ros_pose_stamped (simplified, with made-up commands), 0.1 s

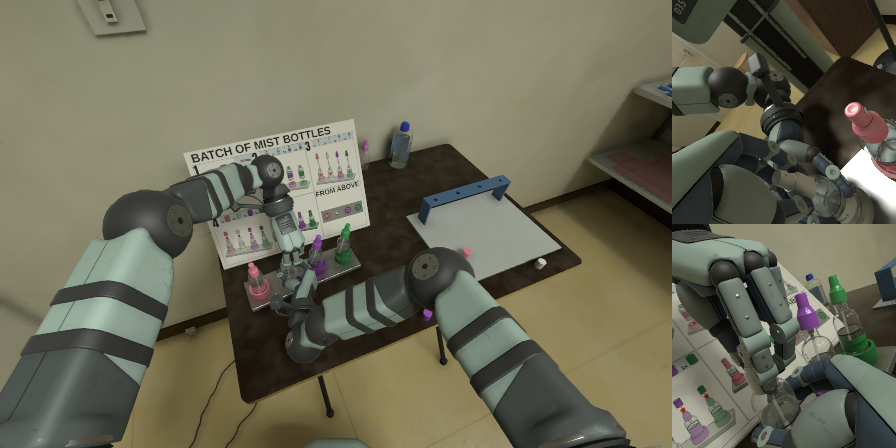R 532 120 56, 67 70 -25, 73 -69 0, 19, tips 14 22 105, 20 53 104, 6 56 105, -8 36 47. L 527 108 102, 1 0 -100, 88 48 1, 9, tips 15 -27 104, 24 -53 105, 5 -44 104, -9 -37 47. Base. Head 0 48. Camera 135 2 661, 67 0 -75, 0 -100 0
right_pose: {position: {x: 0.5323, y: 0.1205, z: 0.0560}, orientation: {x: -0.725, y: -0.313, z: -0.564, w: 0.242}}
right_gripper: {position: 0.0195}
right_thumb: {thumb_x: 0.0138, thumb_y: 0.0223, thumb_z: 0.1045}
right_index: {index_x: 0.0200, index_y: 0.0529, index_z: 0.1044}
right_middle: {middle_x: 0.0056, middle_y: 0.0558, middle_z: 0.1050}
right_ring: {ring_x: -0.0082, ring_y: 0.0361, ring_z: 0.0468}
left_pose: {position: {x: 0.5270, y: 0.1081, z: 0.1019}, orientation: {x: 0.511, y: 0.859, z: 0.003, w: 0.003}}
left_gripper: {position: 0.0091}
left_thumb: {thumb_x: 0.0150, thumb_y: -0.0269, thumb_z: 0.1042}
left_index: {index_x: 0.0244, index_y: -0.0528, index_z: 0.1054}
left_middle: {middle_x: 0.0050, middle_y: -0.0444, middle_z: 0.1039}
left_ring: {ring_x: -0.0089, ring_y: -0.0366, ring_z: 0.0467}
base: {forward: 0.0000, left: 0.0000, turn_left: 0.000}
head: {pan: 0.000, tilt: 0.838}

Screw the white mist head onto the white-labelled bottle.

right_pose: {position: {x: 0.5310, y: 0.1177, z: 0.0562}, orientation: {x: -0.724, y: -0.315, z: -0.563, w: 0.244}}
right_gripper: {position: 0.0047}
right_thumb: {thumb_x: 0.0153, thumb_y: 0.0482, thumb_z: 0.0950}
right_index: {index_x: 0.0182, index_y: 0.0438, index_z: 0.1011}
right_middle: {middle_x: 0.0044, middle_y: 0.0444, middle_z: 0.1006}
right_ring: {ring_x: -0.0082, ring_y: 0.0356, ring_z: 0.0471}
left_pose: {position: {x: 0.5266, y: 0.1087, z: 0.1020}, orientation: {x: 0.511, y: 0.860, z: 0.003, w: 0.002}}
left_gripper: {position: 0.0006}
left_thumb: {thumb_x: 0.0177, thumb_y: -0.0501, thumb_z: 0.0947}
left_index: {index_x: 0.0170, index_y: -0.0327, index_z: 0.0966}
left_middle: {middle_x: 0.0049, middle_y: -0.0419, middle_z: 0.1027}
left_ring: {ring_x: -0.0089, ring_y: -0.0367, ring_z: 0.0468}
base: {forward: 0.0000, left: 0.0001, turn_left: 0.000}
